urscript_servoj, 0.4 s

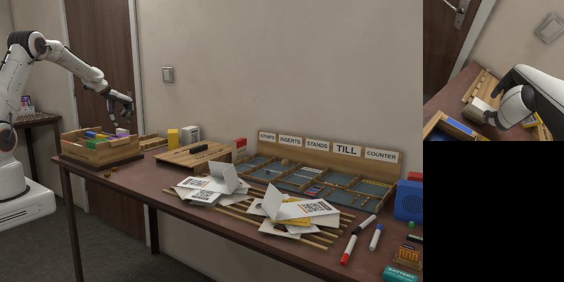R joints -29 32 82 -45 38 43, 753 321 142, 9 0 -100, 100 1 9, 22, tips 21 36 177, 22 97 178, 9 62 105, -14 57 94, -30 56 85. Torso joints 472. Base. Camera -240 -1137 470, 74 63 -25, 64 -77 -2
servoj([-0.5038, 0.5584, 1.4283, -0.7926, 0.6620, 0.7540])
rq_move(213)
set_thumb([0.021, 0.036, 0.177])
set_index([0.022, 0.097, 0.178])
set_middle([0.009, 0.062, 0.105])
set_ring([-0.014, 0.057, 0.094])
set_little([-0.030, 0.056, 0.085])
set_torso([0.472])
set_base([0.000, 0.000, 0.0000])

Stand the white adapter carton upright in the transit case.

servoj([-0.5063, 0.5780, 1.4457, -0.8208, 0.6291, 0.8079])
rq_move(214)
set_thumb([0.021, 0.036, 0.176])
set_index([0.021, 0.097, 0.178])
set_middle([0.008, 0.061, 0.105])
set_ring([-0.014, 0.057, 0.093])
set_base([0.000, 0.000, -0.0001])
